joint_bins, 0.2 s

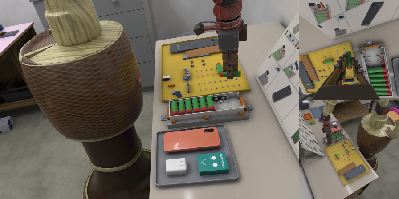R joints 17 23 32 102 30 28 -35, 519 -76 852, 4 23 -97, -15 -96 -24, 17. Torso joints 257. Camera 435 -822 1314, -20 79 -58, 98 11 -19

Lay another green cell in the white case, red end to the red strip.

136 139 126 110 109 161 68 20 128
